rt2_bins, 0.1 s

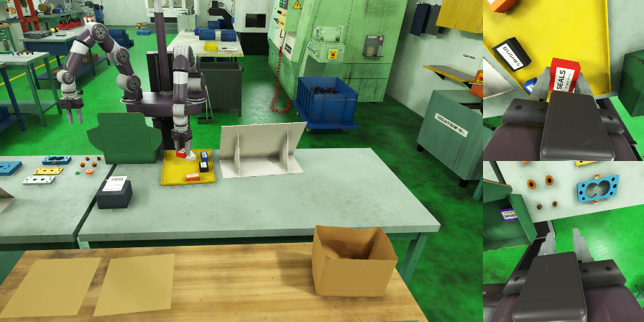R 324 -418 1062, 6 0 -100, 0 -100 0, 36. L 441 131 933, 1 0 -100, -46 -89 0, 48. Base. Camera 1906 307 1695, -87 8 -49, 8 100 2

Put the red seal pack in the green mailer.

0 128 128 128 128 128 128 156 112 114 133 128 128 112 150 128 128 128
